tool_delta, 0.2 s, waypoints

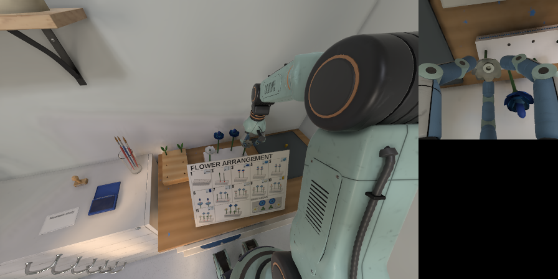R 195 499 460, 0 100 1, -90 0 44, 36, tips 0 -26 147, 23 13 146, -22 13 146. Base. Camera 1509, 0 72 69, 100 0 0

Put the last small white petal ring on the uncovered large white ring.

R532538483499501486485t500501499i498499499m502499499 B500500500
